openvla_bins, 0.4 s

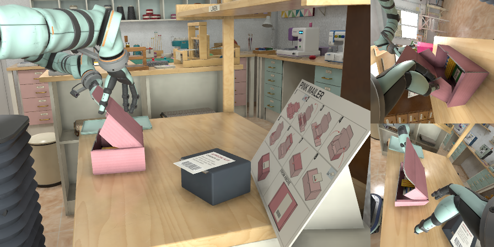R -163 -35 842, -22 95 22, 51 -8 86, 79, tips 13 -7 104, 18 85 106, 3 86 105. L -226 -35 1102, 63 77 14, -12 -8 99, 0, tips 12 -34 103, 18 -43 105, 4 -44 105. Base. Camera 1142, -3 -97 -26

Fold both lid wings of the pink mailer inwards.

140 124 140 119 156 179 250 128 128 128 128 128 128 128 128 128 128 128 128 128 128 128 0 128 128 128 128 128 128 128 128 128 128 128 128
